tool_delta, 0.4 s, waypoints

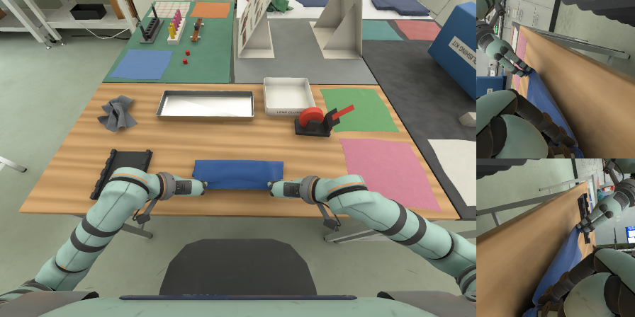R 110 493 199, -5 86 51, -100 -6 0, 0, tips 13 33 105, 18 42 105, 3 38 105. L -114 493 203, 5 86 50, -100 3 6, 0, tips 13 -31 105, 19 -41 105, 4 -36 104. Base. Head 0 52. Camera 1349, 0 86 51, 100 0 0

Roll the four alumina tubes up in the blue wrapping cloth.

R509500497501520501501t504528486i498483492m502491495 L509499497501519499500t503472486i496518490m500507496 B500500500
